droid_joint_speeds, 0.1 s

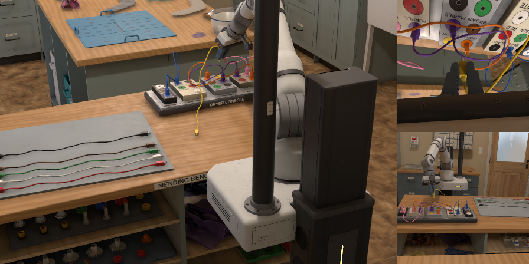R joints 14 52 66 32 38 -56, 841 -117 164, 53 21 -82, -36 93 1, 11. Torso joints 544. Base. Camera -1238 728 937, 85 -30 -44, -35 -94 -2

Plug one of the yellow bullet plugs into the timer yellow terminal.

[0.00, 0.12, -0.22, -0.07, 0.09, 0.09, 1.00, -0.001, 0.000, 0.000, 0.00]
